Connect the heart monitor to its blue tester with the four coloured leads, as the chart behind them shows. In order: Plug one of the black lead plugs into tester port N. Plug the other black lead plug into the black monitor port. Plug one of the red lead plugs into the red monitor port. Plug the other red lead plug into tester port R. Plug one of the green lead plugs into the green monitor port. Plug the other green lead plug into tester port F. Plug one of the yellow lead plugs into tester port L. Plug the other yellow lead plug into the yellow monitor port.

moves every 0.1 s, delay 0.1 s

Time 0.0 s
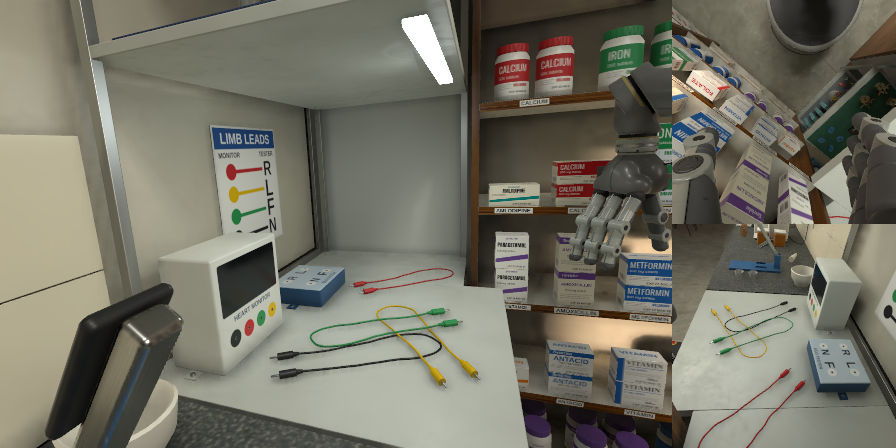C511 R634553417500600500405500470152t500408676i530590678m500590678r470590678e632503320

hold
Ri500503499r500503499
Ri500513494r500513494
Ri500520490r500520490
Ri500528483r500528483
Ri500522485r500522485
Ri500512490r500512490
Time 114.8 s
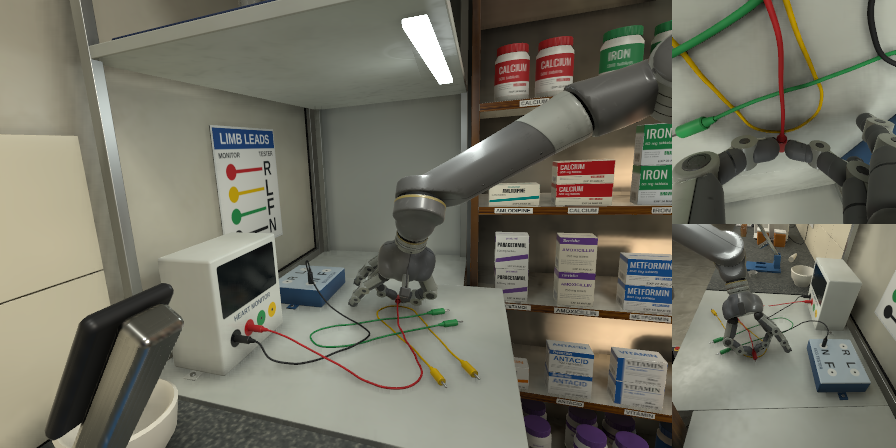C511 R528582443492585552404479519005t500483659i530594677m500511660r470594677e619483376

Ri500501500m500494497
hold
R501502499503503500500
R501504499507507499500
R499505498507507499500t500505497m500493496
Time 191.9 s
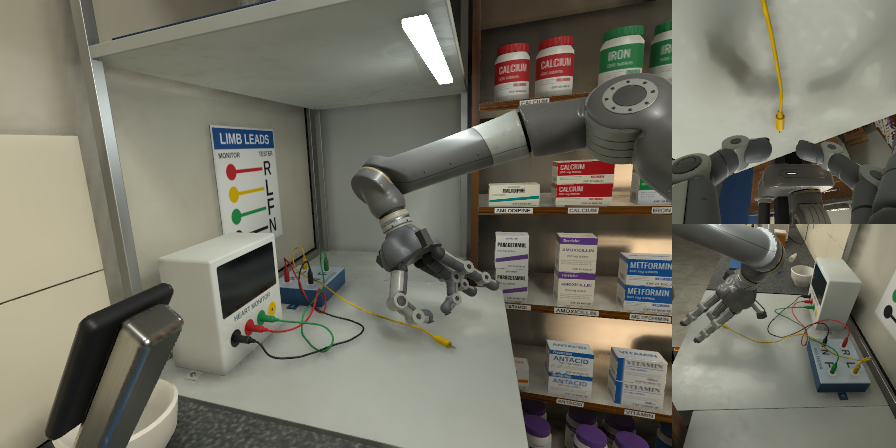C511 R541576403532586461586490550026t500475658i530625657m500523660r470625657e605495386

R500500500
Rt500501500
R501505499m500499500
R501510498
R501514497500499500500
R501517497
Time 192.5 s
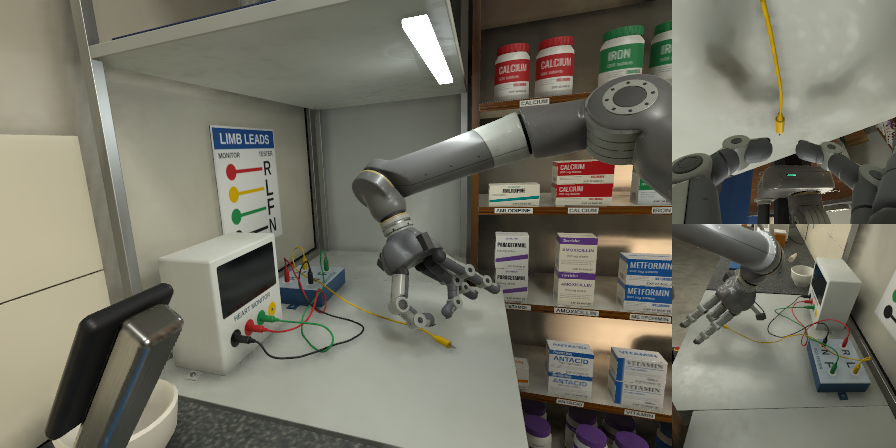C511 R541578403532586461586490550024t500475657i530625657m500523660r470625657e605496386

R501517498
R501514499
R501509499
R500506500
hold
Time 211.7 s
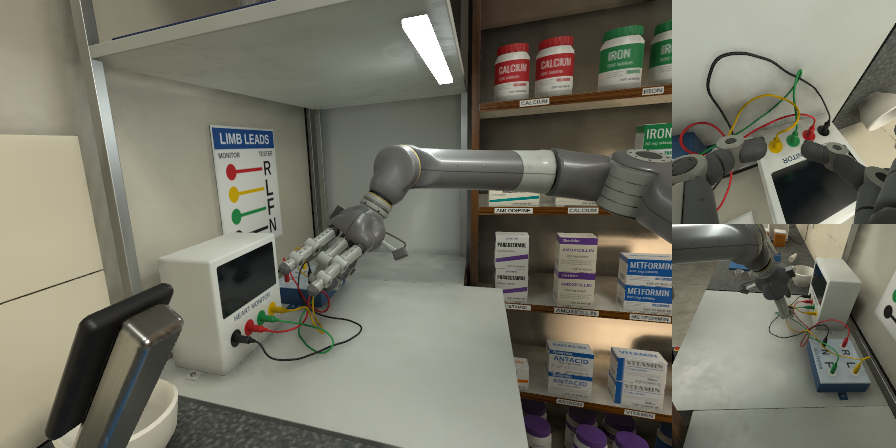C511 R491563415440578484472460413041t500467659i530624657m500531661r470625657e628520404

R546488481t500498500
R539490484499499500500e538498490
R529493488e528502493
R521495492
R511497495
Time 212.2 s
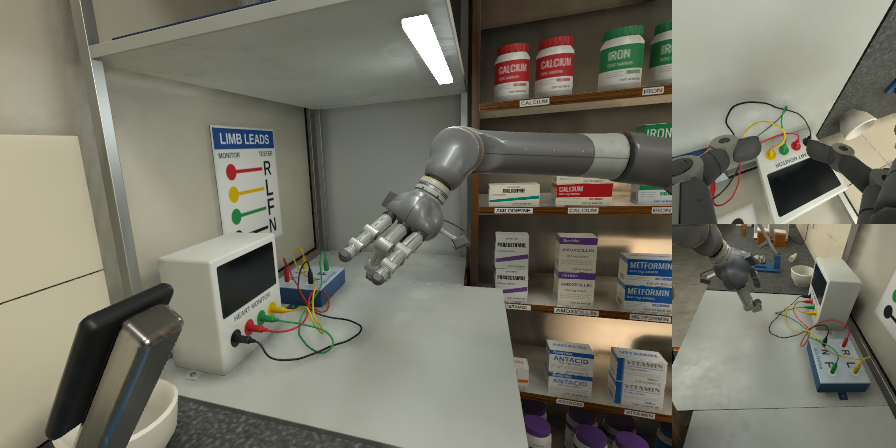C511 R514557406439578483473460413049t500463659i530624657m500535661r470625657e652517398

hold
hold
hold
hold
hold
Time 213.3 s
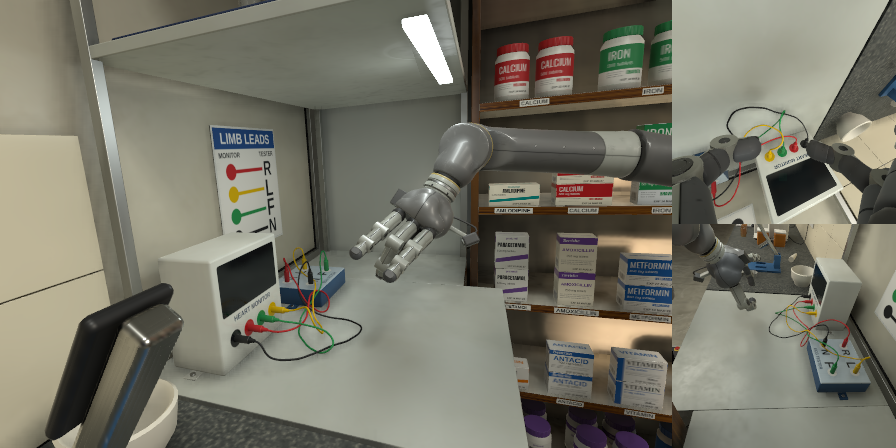C511 R517556405440578483473459413049t500463659i530624657m500535661r470625657e654517398

done
